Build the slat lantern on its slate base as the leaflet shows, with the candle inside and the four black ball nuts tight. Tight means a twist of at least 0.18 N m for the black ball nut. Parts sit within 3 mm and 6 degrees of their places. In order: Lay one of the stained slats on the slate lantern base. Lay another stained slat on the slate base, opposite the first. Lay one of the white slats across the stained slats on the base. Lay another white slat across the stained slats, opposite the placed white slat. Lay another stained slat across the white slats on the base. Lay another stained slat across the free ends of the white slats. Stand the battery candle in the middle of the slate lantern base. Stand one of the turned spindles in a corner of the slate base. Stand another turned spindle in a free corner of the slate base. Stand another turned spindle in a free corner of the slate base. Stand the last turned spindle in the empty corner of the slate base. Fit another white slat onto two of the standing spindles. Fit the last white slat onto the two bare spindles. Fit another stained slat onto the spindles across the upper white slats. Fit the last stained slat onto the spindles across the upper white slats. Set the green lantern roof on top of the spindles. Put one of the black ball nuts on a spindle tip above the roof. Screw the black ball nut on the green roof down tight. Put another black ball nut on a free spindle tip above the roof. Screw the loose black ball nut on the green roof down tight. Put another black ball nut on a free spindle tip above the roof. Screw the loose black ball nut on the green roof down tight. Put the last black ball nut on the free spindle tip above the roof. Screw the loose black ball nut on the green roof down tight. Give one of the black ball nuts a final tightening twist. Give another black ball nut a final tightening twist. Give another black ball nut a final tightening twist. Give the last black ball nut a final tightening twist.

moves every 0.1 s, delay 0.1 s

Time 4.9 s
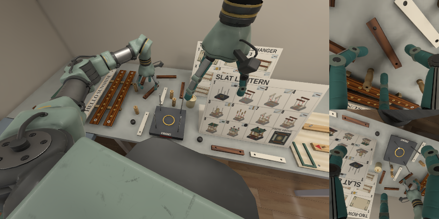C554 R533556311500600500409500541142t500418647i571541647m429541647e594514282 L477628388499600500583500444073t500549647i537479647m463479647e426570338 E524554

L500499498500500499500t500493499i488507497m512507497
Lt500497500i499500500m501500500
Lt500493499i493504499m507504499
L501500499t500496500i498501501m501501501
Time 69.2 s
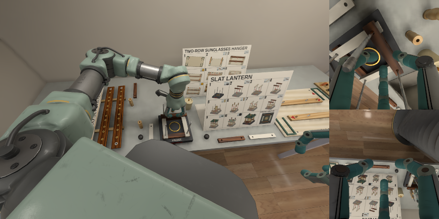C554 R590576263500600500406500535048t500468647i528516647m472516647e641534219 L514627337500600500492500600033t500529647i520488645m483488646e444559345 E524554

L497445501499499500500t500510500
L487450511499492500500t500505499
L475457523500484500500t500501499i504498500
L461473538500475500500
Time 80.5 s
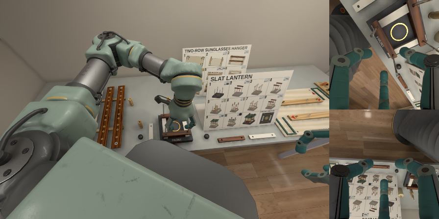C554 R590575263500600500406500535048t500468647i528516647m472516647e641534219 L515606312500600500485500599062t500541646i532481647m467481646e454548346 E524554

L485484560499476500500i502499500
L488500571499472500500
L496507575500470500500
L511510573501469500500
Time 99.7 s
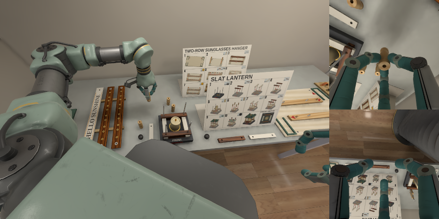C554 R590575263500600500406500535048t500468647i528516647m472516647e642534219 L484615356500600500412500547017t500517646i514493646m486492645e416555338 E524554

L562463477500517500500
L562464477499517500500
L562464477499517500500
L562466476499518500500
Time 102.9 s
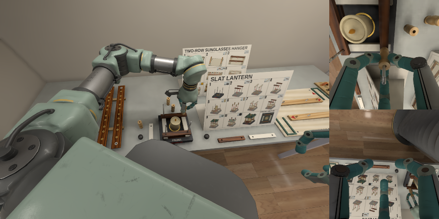C554 R590575263500600500406500535048t500468647i528516647m472516647e641534219 L527625340500600500442500581017t500517646i513492646m485493646e457561345 E524554

hold
hold
Lt500493497i491505496m509505496
L498495500t500499500i499500500m500501500
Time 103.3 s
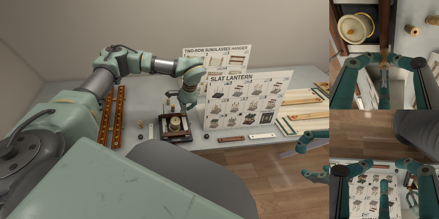C554 R590575263500600500406500535048t500468647i528516647m472516647e641534219 L527625340500600500442500581017t500517646i514493646m485492646e457562345 E524554

L498483500t500502500i501499500m499500500
L498467500t500503500i502498500m498499500
L499453499t500504499i503498499m497498499
L499445499t500507500i507496500m493496500
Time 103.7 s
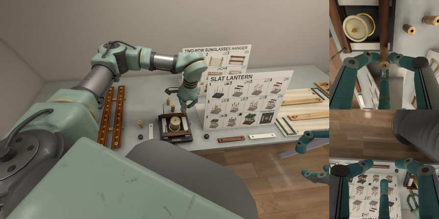C554 R590575263500600500406500535048t500468647i528516647m472516647e641534219 L527617340500600500442500581023t500520646i516491646m483491646e456556346 E524554

L497445502i507496500
L493453508m495497501
L482482524500499500500m498498500
L471513540t500501500
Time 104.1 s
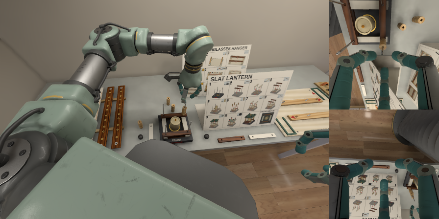C554 R590575263500600500406500535048t500468647i528516647m472516647e641534219 L525601343500600500442500581036t500526646i523487646m477488647e454545346 E524554

L463538551
L462548554500499500500
L465551550
L469550544501499500500
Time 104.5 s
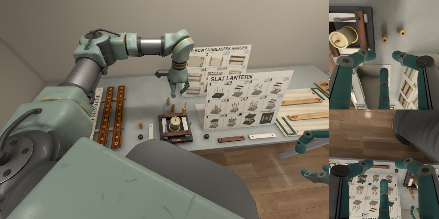C554 R590575263500600500406500535048t500468647i528516647m472516647e641534219 L515614359500600499441501581037t500526646i523487646m477487646e446551346 E524554

L477544531
L485535519501499500500
L492521508
hold
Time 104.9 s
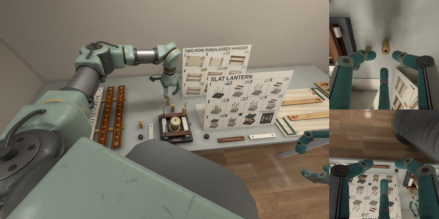C554 R590575263500600500406500535048t500468647i528516647m472516647e641534219 L507630370500600499440500580037t500527646i523487646m477487646e442561344 E524554

L499501500
hold
hold
L500508499
L501517499
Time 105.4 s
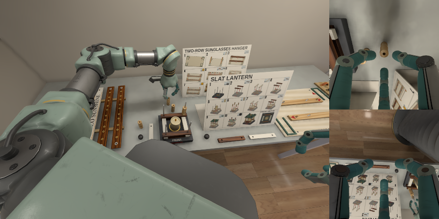C554 R590575263500600500406500535048t500468647i528516647m472516647e641534219 L507631370500600500440500580037t500527646i523487646m477487646e442561344 E524554

L500524498
L500523499501500499500
L499519499
L499514499
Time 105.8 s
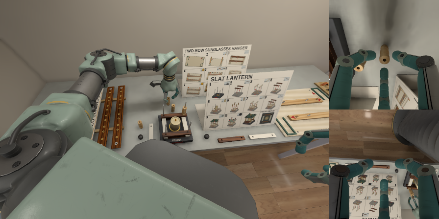C554 R590575263500600500406500535048t500468647i528516647m472516647e641534219 L507639370501600500440500580037t500527646i523487646m477487646e442566343 E524554

L499507499
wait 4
L499499499
hold
L498499499
hold
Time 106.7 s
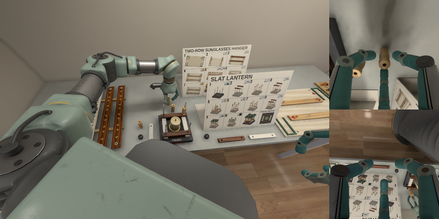C554 R590575263500600500406500535048t500468647i528516647m472516647e641534219 L507641370501600501440500580037t500527646i523487646m477487646e442568343 E524554

hold
hold
L500499500499500501500t500497500i497502500m503501500
Lt500489500i490505500m510505500
Li490505500
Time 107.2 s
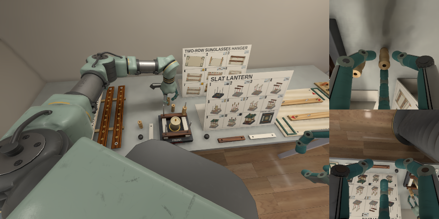C554 R590575263500600500406500535048t500468647i528516647m472516647e641534219 L507642370500600500440500580031t500523646i520488646m479488646e443568343 E524554

L500499499t500499499i498501499m502501499
Lt500494497i492505496m508505496
Lt500489495i486509492m514509492
Lt500485494i482511490m518511490
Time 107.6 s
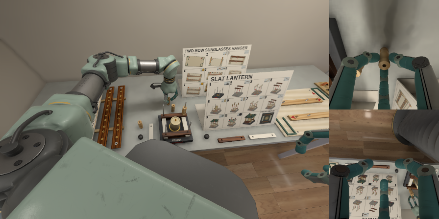C554 R590575263500600500406500535048t500468647i528516647m472516647e641534219 L507642370500600500440500580018t500517645i514492645m486491645e443568343 E524554

L499496499
L499481499i484509491
L499462498500502500500
L501441495500504499500
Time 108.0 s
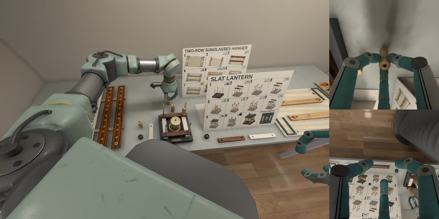C554 R590575263500600500406500535048t500468647i528516647m472516647e641534219 L507636370500600500440500580016t500517646i513492645m486492645e443564344 E524554

L503428489500507500500
L507423480500512500500
L511424471500516500500
L515433458500521500500
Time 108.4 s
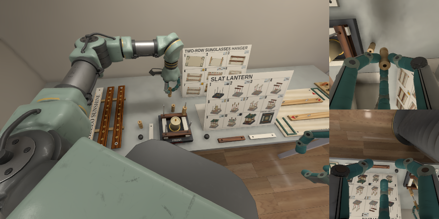C554 R590575263500600500406500535048t500468647i528516647m472516647e641534219 L509612365500600500451500587016t500517646i513492645m486492645e441549345 E524554

L520442448500526500500
L524456437500530500500
L527467431499533500500
L529479426499534501500
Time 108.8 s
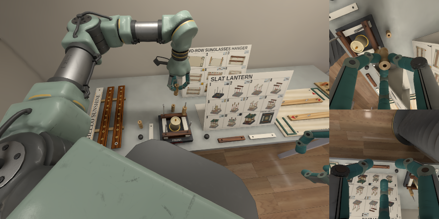C554 R590575263500600500406500535048t500468647i528516647m472516647e641534219 L517595345501600501483499598016t500517646i513492645m486492645e447538345 E524554

L529486425499535501500
L529493426500535500500
L526498431500533500500
L520505446499527500500
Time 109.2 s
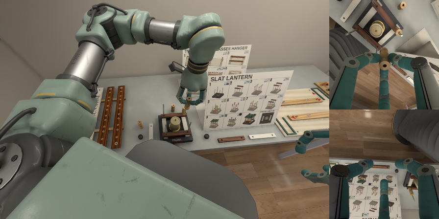C554 R590575263500600500406500535048t500468647i528516647m472516647e641534219 L528591319500600501524499597016t500517646i513492645m486492645e462535344 E524554

L513510463499519500500
L506509481499511499500
L501505492t500486493i484508491
hold
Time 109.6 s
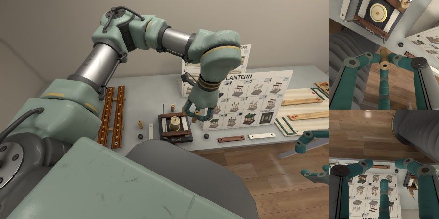C554 R589575263500600500406500535048t500468647i528516647m472516647e641534219 L531594310500600500541500591016t500517645i513492645m486492645e470536344 E524554

hold
hold
L496503504
L493507508
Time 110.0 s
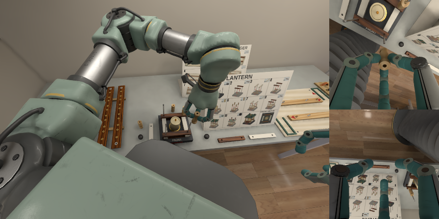C554 R590575263500600500406500535048t500468647i528516647m472516647e641534219 L531595310500600500541500591016t500517645i513492645m486492645e469537344 E524554

L492509509
L494509506501500499500
L497507502
L499506500
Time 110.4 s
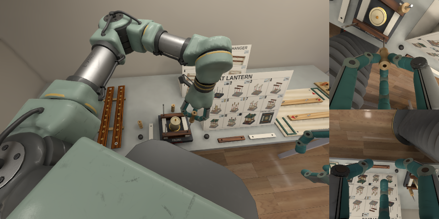C554 R589575263500600500406500535048t500468647i528516647m472516647e641534219 L530598313501600500541499591016t500517645i513492645m486492645e467538344 E524554

L499505499
L499506499
L498512499
L498521499
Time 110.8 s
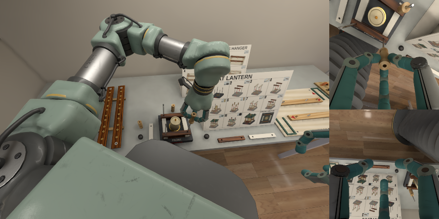C554 R590575263500600500406500535048t500468647i528516647m472516647e641534219 L530601313501600501541499591016t500517645i513492645m486492645e467541345 E524554

L498533499
L499541499
L498545499
L499544499
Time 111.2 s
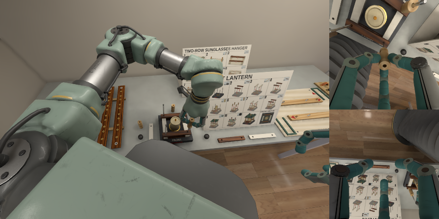C554 R590575263500600500406500535048t500468647i528516647m472516647e641534219 L530612312501600501541499591016t500517645i513492645m486492645e467547345 E524554

L498536499
L498526499
L499514500
L499506500
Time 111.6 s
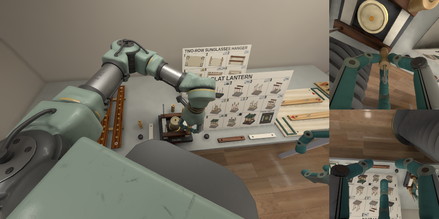C554 R589575263500600500406500535048t500468647i528516647m472516647e641534219 L529625312501600501541499591016t500517645i513492645m486492645e467557345 E524554

hold
hold
L498499499t500493497i492505496m508505496
L498496499t500499500i499500500m501500500
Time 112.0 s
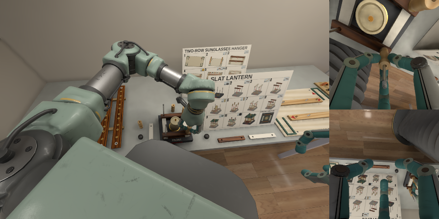C554 R590575263500600500406500535048t500468647i528516647m472516647e641534219 L530625313501600501541499591017t500517645i513492645m486492645e467557345 E524554

L499485499499500501500t500502500i501499500m499499500
L499472500t500503500i502499500m498499500
L499458500t500504499i503498499m497499499
L499451499t500508500i508496500m493496500
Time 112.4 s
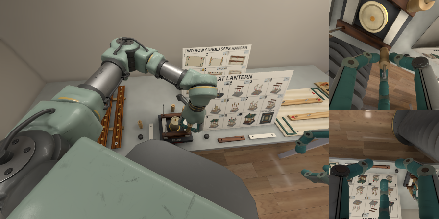C554 R590575263500600500406500535048t500468647i528516647m472516647e641534219 L529618313500600500541500591022t500520646i516490645m484490645e467552345 E524554

L499448499t500516501i516491501m485492501
L496449500500499500500t500516501i516491501m485491501
L480461506500495500500t500512501
L460475512500491500500m494497500
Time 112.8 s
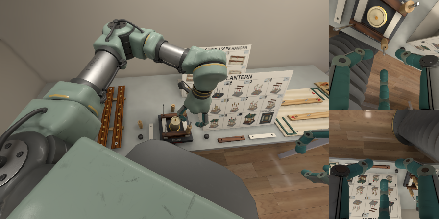C554 R589575263500600500406500535048t500468647i528516647m472516647e641534219 L528601313500600500540499592056t500537647i531482646m469482646e465541345 E524554

L442491518499487500500
L433500521499485500500i501500501
L430505523500483501500
L429507523500483501500
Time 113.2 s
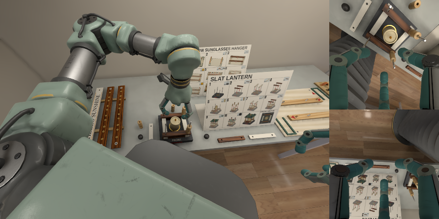C554 R589575263500600500406500535048t500468647i528516647m472516647e641534219 L507600320501600500524500597061t500538647i533481647m467481646e441541345 E524554

L430509522500483501500
L431509521500484500500
L434509520500485500500
L439508519500486500500
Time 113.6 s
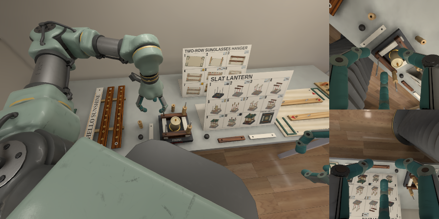C554 R590575263500600500406500535048t500468647i528516647m472516647e642534219 L483603328501600500504500600061t500538647i533481647m467481646e413544337 E524554

L451506516500488501500
L464504511500491501500
L480502506
hold
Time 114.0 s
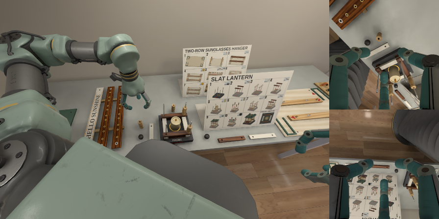C554 R590575263500600500406500535048t500468647i528516647m472516647e642534219 L469605333500600499492501600061t500538647i533481647m467481646e399546328 E524554

hold
hold
hold
B500500501
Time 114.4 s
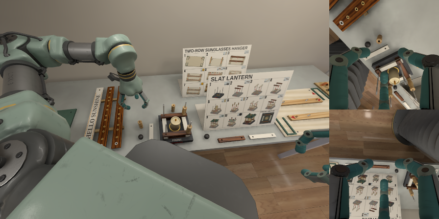C554 R590575263500600500406500535048t500468647i528516647m472516647e642534219 L469605333500600499492501600061t500538647i533481647m467481646e399546328 E524554

B498501509
B495503525
B492505542
B490507556
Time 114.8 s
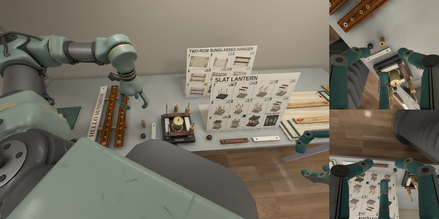C554 R589576263500600500406500535048t500468647i528516647m472516647e641534219 L468605333500600499492501600061t500538647i533481647m467481646e398545328 E524554

B488508565
B487508568
B487507566
B489506558
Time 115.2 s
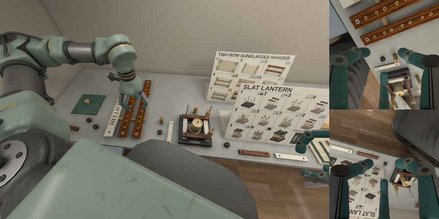C554 R590575263500600500406500535048t500468647i528516647m472516647e642534219 L469605333500600499492501600061t500538647i533481647m467481646e399545328 E524554

B492505545
L502498499 B495503528
hold
hold
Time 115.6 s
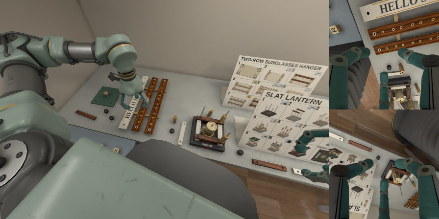C554 R590575263500600500406500535048t500468647i528516647m472516647e642534219 L469605334500600499492501600061t500538647i533481647m467481646e400546328 E524554

hold
hold
hold
hold
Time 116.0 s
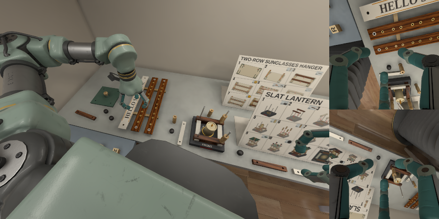C554 R590575263500600500406500535048t500468647i528516647m472516647e641534219 L469605333500600499492501600061t500538647i533481647m467481646e398545328 E524554

hold
hold
hold
E496499
E478495
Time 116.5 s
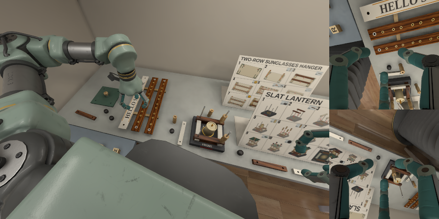C554 R590575263500600500406500535048t500468647i528516647m472516647e642534219 L468605333500600499492501600061t500538647i533481647m467481646e398545328 E524554

E453490
E436486
E439487
hold
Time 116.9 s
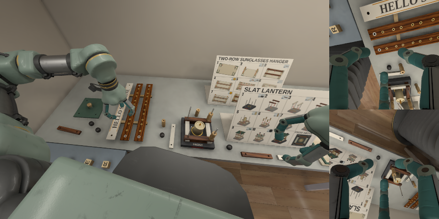C551 R580576280500600500401500514048t500468647i528516647m472516647e640535249 L447606323500600500471501596061t500538647i533481647m467481646e380547303 E512551

hold
hold
hold
hold
hold
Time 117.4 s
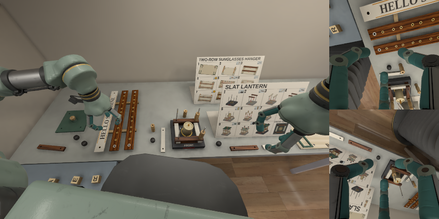C551 R576577285500600500400500508048t500468647i528516647m472516647e639535258 L441606319500600500464501593061t500538647i533481647m467481646e375547294 E508550

hold
R487502506500498500500t500505500i495497500m505497500
R472507514500497500500
R455515523500495500500t500505500
R445523529500493500500t500507498i492495497m508495497
R439529531500492500500t500501500i499499500m501499500
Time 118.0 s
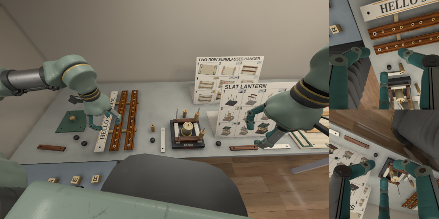C551 R566580291500600500400500504037t500473647i523514647m477514647e630536275 L441606319500600500464500593061t500538647i533481647m467481646e375547295 E508550

R438531531500492500500
R438532531501493501500
R439532531501493501500
R440533531501493501500
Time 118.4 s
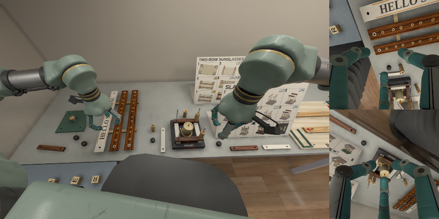C551 R545591302500600499400500494035t500474647i522513647m478513647e611542295 L441607319500600499464501593061t500538647i533481647m467481646e375547294 E508550

R440533531501493500500
R440533531501493500500
R440533532501492500500
R440533532501492501500
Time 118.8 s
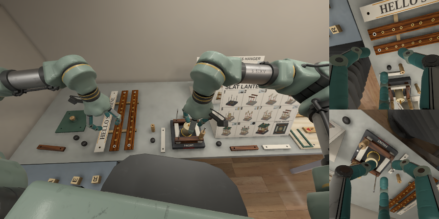C551 R524603314501600499401501486035t500474647i522513647m478513647e590549308 L441606319500600500464501593061t500538647i533481647m467481646e375547294 E508550

R441534532501493501500
R442535531501493501500
R443536531501493501500
R446536529501493501500
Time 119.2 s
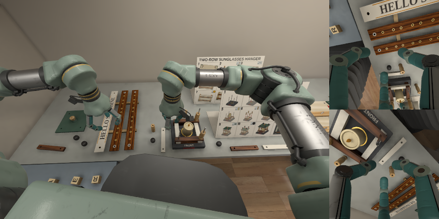C551 R503615325501600499403500477035t500474647i522513647m478513647e569556314 L441606319500600500464501593061t500538647i533481647m467481646e375547294 E508550

R452536526501493501500
R465532519501495500500
R478526513501496500500
R491516506
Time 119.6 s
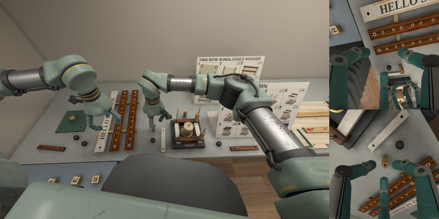C551 R487628333501600499405501470035t500474647i522513647m478513647e553563314 L441607319500600499464501593061t500538647i533481647m467481646e376547294 E508550

R498507502
hold
hold
hold
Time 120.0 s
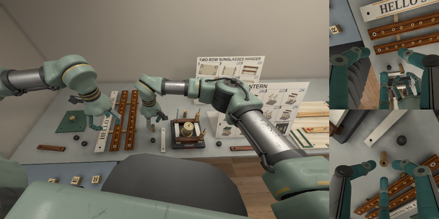C551 R485631335501600500405501468035t500474647i522513647m478513647e552564314 L441606319500600500464501593061t500538647i533481647m467481646e376547294 E508550

hold
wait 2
R502498499
hold
hold
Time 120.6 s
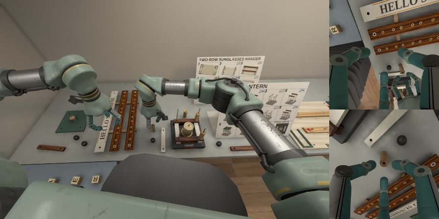C551 R485631335500600500405500469035t500474647i522513647m478513647e552564314 L441606319500600499464501593061t500538647i533481647m467481646e376547294 E508550

hold
R499508499500500501500
R499518499
R499525498
